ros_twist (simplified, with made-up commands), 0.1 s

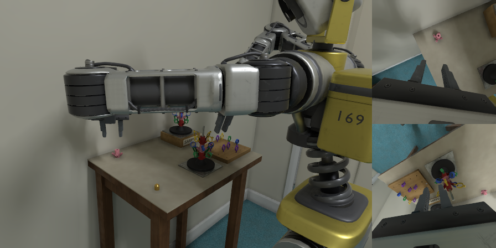R 339 -53 156, 30 -4 -95, 18 98 1, 24. L 553 247 143, 32 -22 -92, -55 -84 0, 40. Base. Camera -187 648 454, 67 -67 -31, -70 -72 5

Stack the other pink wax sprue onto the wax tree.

right_twist: {linear: {x: 0.016, y: -0.179, z: -0.061}, angular: {x: 0.35, y: 0.72, z: -1.57}}
right_gripper: {position: 0.024}
left_twist: {linear: {x: 0.216, y: -0.159, z: -0.102}, angular: {x: -0.04, y: -0.20, z: 1.62}}
left_gripper: {position: 0.040}
cmd_vel: {linear: {x: 0.000, y: 0.000}, angular: {z: 0.00}}
